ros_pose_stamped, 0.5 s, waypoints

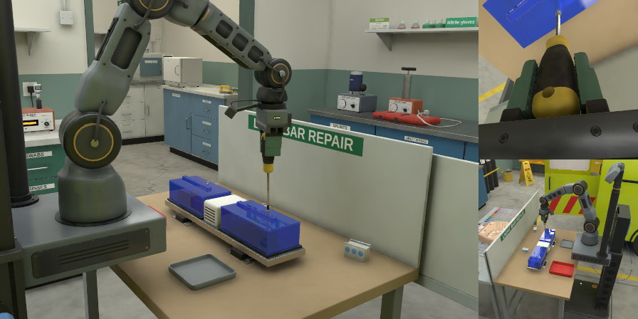R 484 -73 267, 0 0 -100, 38 92 0, 33. Base. Camera -241 -951 513, 57 79 -23, 81 -58 2
pose: {position: {x: 0.4837, y: -0.0730, z: 0.2666}, orientation: {x: 0.194, y: 0.981, z: 0.001, w: 0.001}}
gripper: {position: 0.0327}
base: {forward: 0.0000, left: 0.0000, turn_left: 0.000}

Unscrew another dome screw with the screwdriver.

pose: {position: {x: 0.4836, y: -0.0729, z: 0.2708}, orientation: {x: 0.346, y: 0.938, z: 0.000, w: 0.001}}
gripper: {position: 0.0164}
base: {forward: 0.0002, left: 0.0000, turn_left: 0.000}
